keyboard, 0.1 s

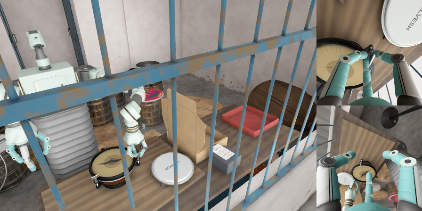R -466 456 518, 0 100 0, -48 0 88, 74, tips 0 -45 146, 39 22 147, -39 22 147. L -151 672 764, 1 100 -1, 100 -1 2, 14, tips 0 21 147, 12 -7 146, -3 -11 143. Base. Camera 822, -3 46 89, 100 6 0

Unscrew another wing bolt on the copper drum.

L> a1 q4 x4 thumb 0 -1 0 index -1 1 0
